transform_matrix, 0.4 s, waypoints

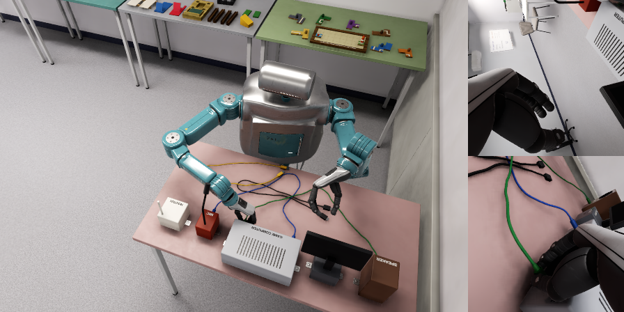R 564 -143 44, 19 -4 -98, 13 99 -1, 6, tips 18 38 123, 22 59 126, 5 59 124. L 685 110 373, 76 7 -65, -9 100 0, 30, tips 15 -24 124, 21 -69 126, 4 -69 125. Base. Camera 1234 -115 1286, -63 -6 -77, -8 100 -1
right matrix: -0.973 0.133 0.190 0.564 0.128 0.991 -0.038 -0.143 -0.194 -0.013 -0.981 0.044; gripper: 0.006; thumb: 0.018 0.038 0.123; index: 0.022 0.059 0.126; middle: 0.005 0.059 0.124
left matrix: -0.644 -0.090 0.760 0.685 -0.057 0.996 0.070 0.110 -0.763 0.002 -0.646 0.373; gripper: 0.030; thumb: 0.015 -0.024 0.124; index: 0.021 -0.069 0.126; middle: 0.004 -0.069 0.125
base: 0.000 0.000 0.000

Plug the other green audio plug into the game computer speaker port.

right matrix: -0.969 0.137 0.204 0.568 0.134 0.991 -0.029 -0.145 -0.206 -0.001 -0.978 0.046; gripper: 0.000; thumb: 0.017 0.054 0.116; index: 0.020 0.043 0.119; middle: 0.005 0.052 0.121
left matrix: -0.644 -0.091 0.759 0.686 -0.057 0.996 0.070 0.110 -0.763 0.002 -0.647 0.372; thumb: 0.015 -0.024 0.125
